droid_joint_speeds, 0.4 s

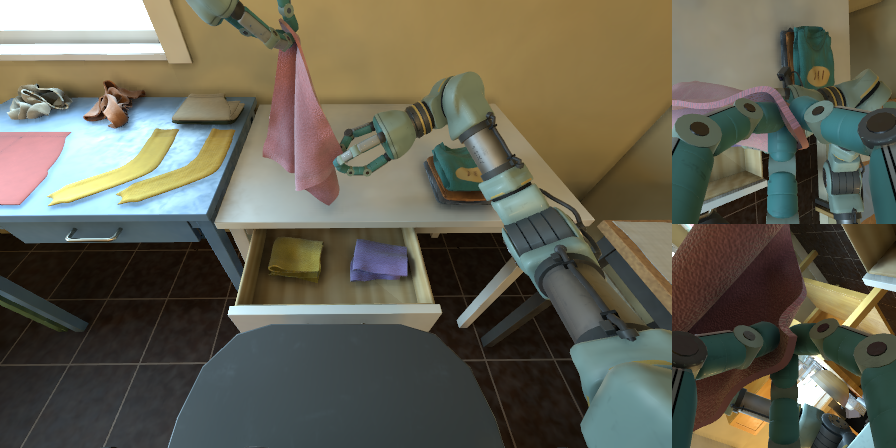R joints 63 21 -36 77 141 -105 -127, 545 -6 973, -18 88 -44, -91 -32 -26, 3, tips 0 -11 144, 8 5 143, -7 5 143. L joints 114 39 -79 95 123 -74 -148, 577 75 1179, 49 -60 -63, 40 -49 77, 2, tips 0 12 146, 5 -5 144, -6 -5 144. Torso joints 262. Base. Head 0 49. Camera 105 1 1294, 66 0 -75, 0 -100 0

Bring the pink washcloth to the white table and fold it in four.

[0.03, 0.17, -0.03, 0.48, -0.43, 0.18, 0.32, 1.00, 0.000, 0.000, 0.000, 0.000, 0.000, 0.000, 0.000, 0.000, 0.000, 0.11, 0.11, -0.17, 0.30, -0.32, 0.13, 0.46, 1.00, 0.000, 0.000, 0.000, 0.000, 0.000, 0.000, 0.000, 0.000, 0.000, -0.001, 0.000, 0.000, 0.000, 0.00, 0.00]
